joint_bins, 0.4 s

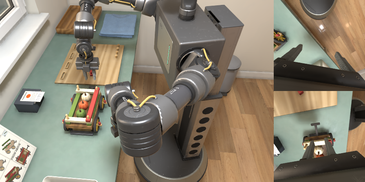R joints 106 15 -115 107 -66 9 100, 490 -118 942, 1 0 -100, -99 17 -1, 34. L joints 114 45 -125 140 -66 -3 -157, 364 298 940, 0 0 -100, -41 91 0, 110. Torso joints 738. Base. Camera 394 807 1761, -12 -68 -72, -99 17 0

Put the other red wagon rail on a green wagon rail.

130 179 107 136 136 119 65 78 128 128 128 128 128 128 128 255 128 128 128 128
